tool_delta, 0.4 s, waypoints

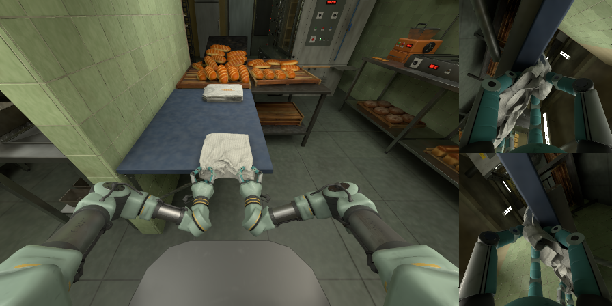R 87 546 473, -1 2 100, -86 50 -2, 33, tips 0 -27 147, 18 11 147, -22 13 147. L -113 545 471, -2 1 100, -87 -50 -1, 36, tips 0 28 147, 24 -14 147, -20 -12 147. Base. Head 0 42. Camera 560, 0 67 74, 100 0 0

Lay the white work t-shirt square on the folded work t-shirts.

R500500500500500500484t500509500i492495500m508495500 L500500500500500500483t500490500i492505500m508505500 B500500500 E498501
